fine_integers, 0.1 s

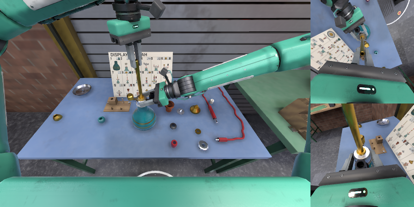R 479 59 186, 5 90 -42, 100 -6 0, 53. L 480 67 368, -1 -2 -100, -71 70 0, 15. Base. Head 0 48. Camera 133 0 543, 67 0 -75, 0 -100 0
47865,5863,18635,-15764,-14874,-10029,5336,48025,6692,36849,12093,-28827,160,1454,0,0,0,-5,8378

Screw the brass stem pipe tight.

47786,5862,17734,-15948,-14961,-9783,4356,47968,6593,36878,5026,-30915,298,0,-9,4,-3,4,8380
